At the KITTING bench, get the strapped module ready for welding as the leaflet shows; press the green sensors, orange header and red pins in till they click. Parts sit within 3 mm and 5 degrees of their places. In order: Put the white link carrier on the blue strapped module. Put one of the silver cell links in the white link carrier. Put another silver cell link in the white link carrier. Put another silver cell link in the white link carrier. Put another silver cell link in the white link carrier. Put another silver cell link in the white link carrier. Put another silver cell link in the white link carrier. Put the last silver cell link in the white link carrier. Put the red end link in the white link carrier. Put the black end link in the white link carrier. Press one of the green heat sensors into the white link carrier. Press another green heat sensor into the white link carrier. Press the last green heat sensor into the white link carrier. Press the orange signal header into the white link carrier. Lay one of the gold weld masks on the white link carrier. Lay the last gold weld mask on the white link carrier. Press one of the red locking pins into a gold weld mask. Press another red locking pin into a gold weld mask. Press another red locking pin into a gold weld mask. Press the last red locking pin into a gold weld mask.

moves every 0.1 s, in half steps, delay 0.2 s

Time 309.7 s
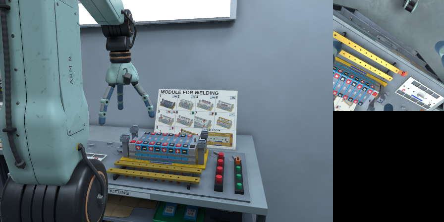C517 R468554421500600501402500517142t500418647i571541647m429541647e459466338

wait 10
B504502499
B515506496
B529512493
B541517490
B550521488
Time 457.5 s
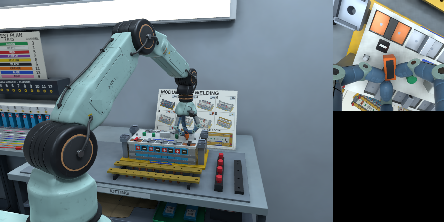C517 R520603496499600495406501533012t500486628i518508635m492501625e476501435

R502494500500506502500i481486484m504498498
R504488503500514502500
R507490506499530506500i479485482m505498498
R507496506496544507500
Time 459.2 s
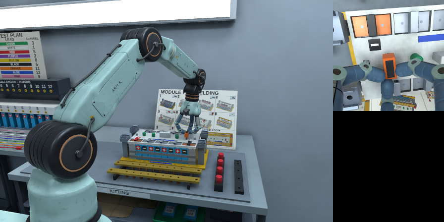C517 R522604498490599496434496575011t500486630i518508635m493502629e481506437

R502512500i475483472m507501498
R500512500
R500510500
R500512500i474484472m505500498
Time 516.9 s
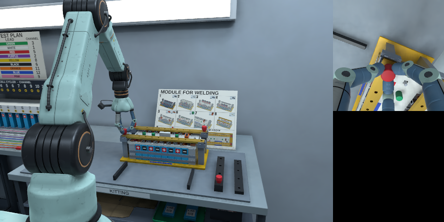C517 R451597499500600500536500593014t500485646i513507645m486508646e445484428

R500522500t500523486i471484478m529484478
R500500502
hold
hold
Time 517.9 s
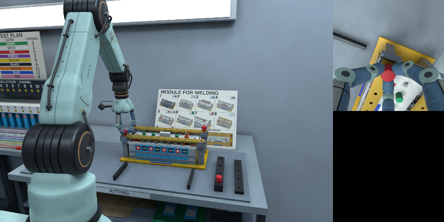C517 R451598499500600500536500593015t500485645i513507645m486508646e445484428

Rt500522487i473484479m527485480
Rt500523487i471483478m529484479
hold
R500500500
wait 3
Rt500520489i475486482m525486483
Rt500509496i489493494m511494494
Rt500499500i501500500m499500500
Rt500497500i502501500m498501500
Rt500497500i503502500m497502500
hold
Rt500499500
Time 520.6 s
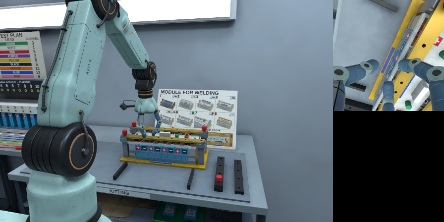C517 R481594478499600500537500593034t500475647i522513647m478513646e453478416

R595520436
R595524436
R597526434
R597524434
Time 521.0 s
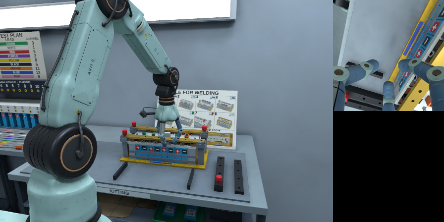C517 R502598464499600500537500593034t500475647i522513647m478513646e460478412

R597526438500500500500
R597530438
R595532436
R590534439
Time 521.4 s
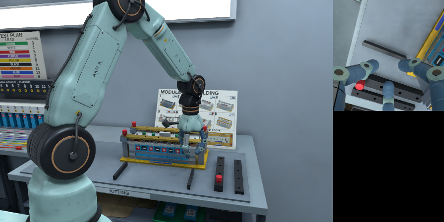C517 R523604449499600500537500593034t500475647i522513647m478513646e471480411

R581534445
R559532461
R533524478
R516514491
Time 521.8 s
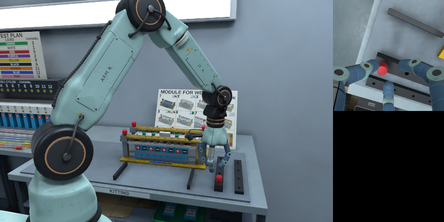C517 R541611436499600500537501593034t500475647i522513647m478513646e484486410

hold
R500502500
hold
hold
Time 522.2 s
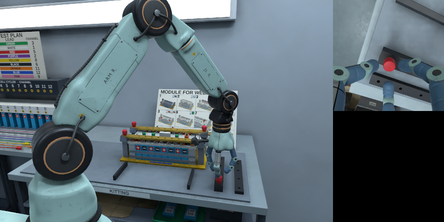C517 R544613435500600500537501593034t500475647i522513647m478513646e488489410

R500510502
R502522502
R502528502
R500528502502500498500
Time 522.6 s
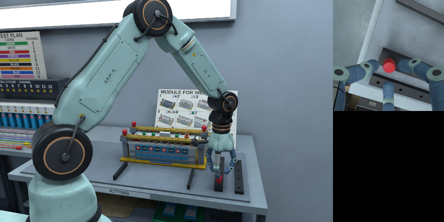C517 R544615435500600499537501593034t500475647i522513647m478513646e488489410

R498518500
R500506500
hold
Rt500504500i497498500m502499500
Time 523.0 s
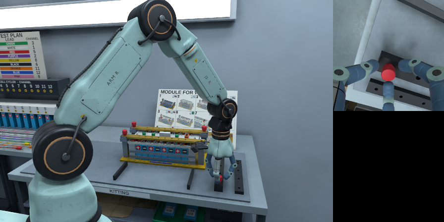C517 R544620435500600500537500593034t500475647i522513647m478513646e491492412

R500500500t500506500i496497500m504498500
Rt500506500i496497500
Rt500506500i495497500m504498500
Rt500506500i495498500m504498500
Rt500506500i495498500m504498500
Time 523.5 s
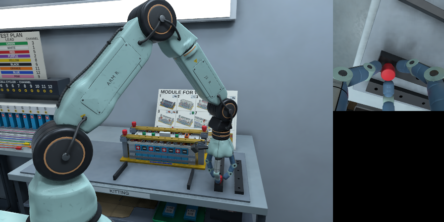C517 R544620435500600500537500593026t500480647i519511647m481511646e491492412

Rt500501499i495497499m504498500
Rt500504498i496497498m503498498
Rt500514493i484490490m515491491
Rt500523487i474485481m526485482
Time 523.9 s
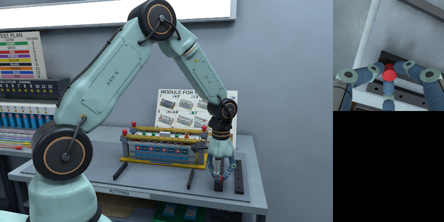C517 R544620435500600500537500593019t500485648i515509647m484510647e491492412

Rt500526484i470483477m529483478
hold
Rt500524485
hold
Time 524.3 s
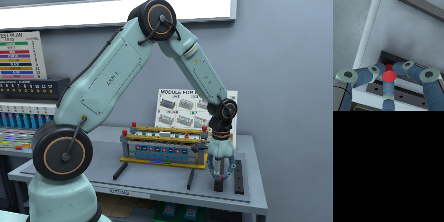C517 R544620435500600500537500593015t500487646i513508646m485509646e491492412

hold
R500486500
R500470502
R497446514
R494426527
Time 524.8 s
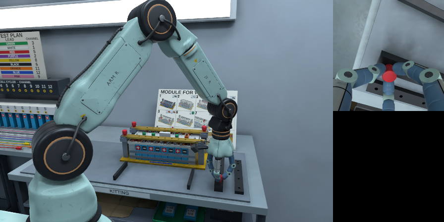C517 R544619435500600500537500593015t500487646i513508646m485509646e490491411

R487420551
R482424568
R481432580
R480436588
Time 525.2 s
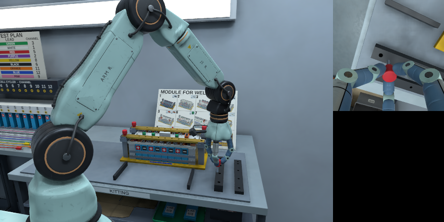C517 R543604441501600501537499593015t500487646i513508646m485509646e483486410

R477444591
R477454591
R477474591500500500500
R481494582
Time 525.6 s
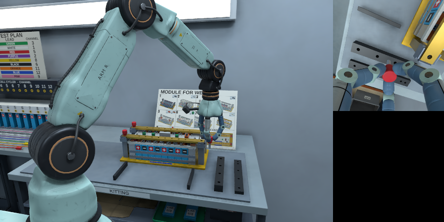C517 R538590460501600500537500593015t500487646i513508646m485509646e477485414

R489512551
R496524520
R499518504
hold
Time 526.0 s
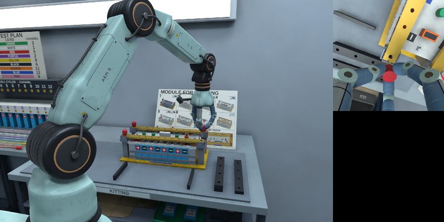C517 R534588476500600500537500593015t500487646i513508646m485509646e477489421

hold
hold
R498504498504500499500
R497508495509500498500
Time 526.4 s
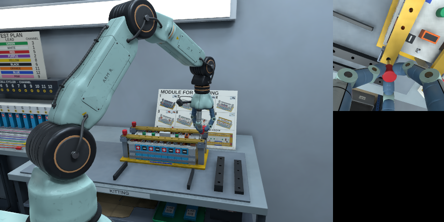C517 R534590477500600500537500593015t500487646i513508646m485509646e478490422

R497510495507500497500
R498510500
R502510502
R500512500
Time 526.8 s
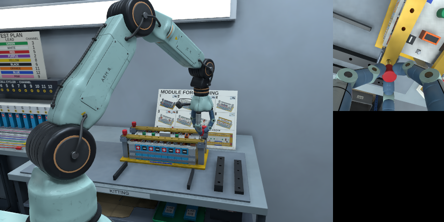C517 R534592476502600504537495593015t500487646i513508646m485509646e477488420

R500510498
R500510500
R500512500
R500514500
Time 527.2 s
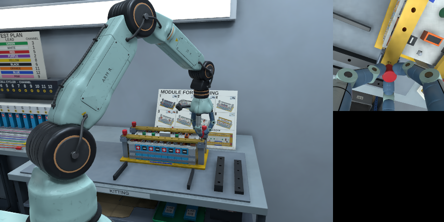C517 R534594476502600504537495593015t500487646i513508646m485509646e477489421

R500514500
R500514502
R500514502
R500516500
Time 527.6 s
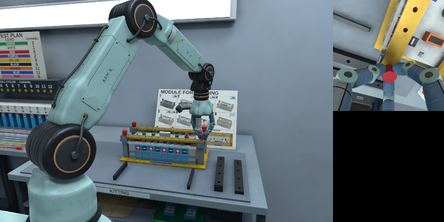C517 R534596476502600504537495593014t500487646i513508646m485509645e478490421

R500520500
R500522500t500523487m529483479
R502524502
R502522502
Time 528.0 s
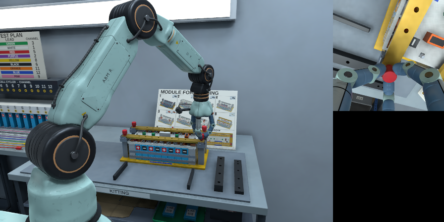C517 R534597476502600505537495593014t500487646i513508646m485509645e478490422

R500522502t500524485
R502500502
R502500502
hold
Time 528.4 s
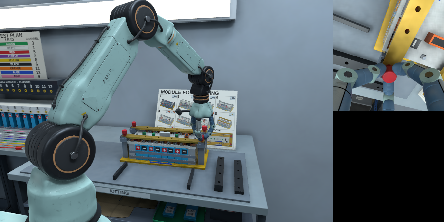C517 R534598476502600505537495593014t500487646i513508645m485509645e478491422

hold
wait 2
R500498500
R500496500
hold
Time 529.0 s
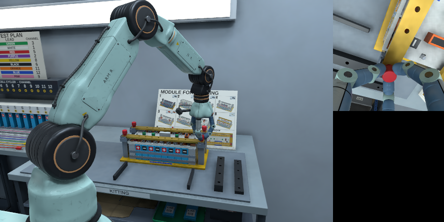C517 R534598476502600504537495593014t500487646i513508646m485509645e478491422

hold
Rt500513494i484491491m516491492
Rt500499500i499500500m501500500
Rt500498500i502501500m498501500
Rt500496499i503502499m497502499
Rt500497499i503502499m497502499
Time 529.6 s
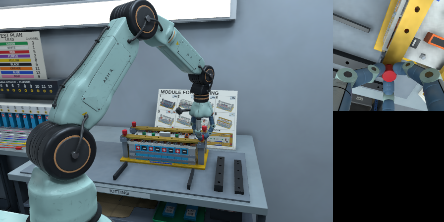C517 R534597476502600504537495593018t500485647i514509647m484510646e478490422

hold
R500500500t500497501m500500501
Rt500497501i501500501
R500492500i501500501
R500480500t500498500i501500501
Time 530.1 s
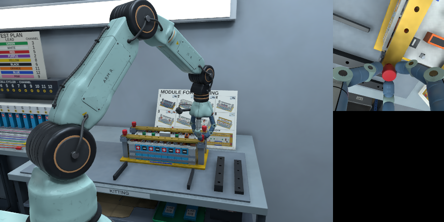C517 R534597476502600504537495593025t500481646i517511646m481511646e478490422

R497460487t500487500i511506500m490506500
R491438465t500483500i514508500m485508500
R485424442i513507500m487507500
R481420423
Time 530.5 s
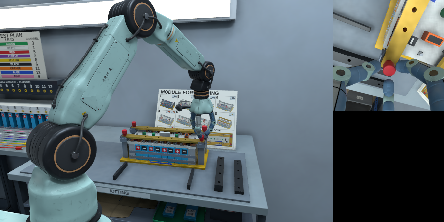C517 R534593475502600504537495593031t500476647i520512647m480512647e477488420

R479430416
R479442416
R482462429
R487490452
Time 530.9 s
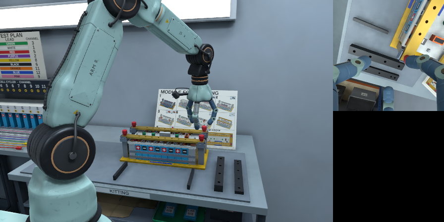C517 R530576460502600505537494593059t500462647i533519647m468519647e467477407

R495506476
hold
hold
hold
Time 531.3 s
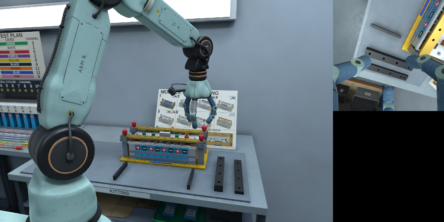C517 R527572449502600505537495593060t500462647i533519647m467519647e461473400

hold
hold
hold
hold
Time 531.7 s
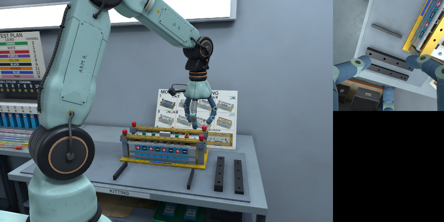C517 R527572449502600504537495593060t500462647i533519647m467519647e461473400

hold
hold
hold
hold
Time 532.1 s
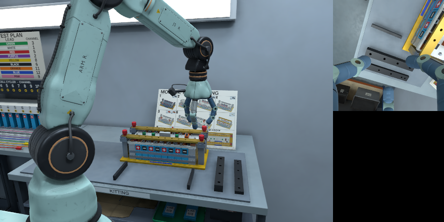C517 R527572449502600504537495593060t500462647i533519647m467519647e461473400

done
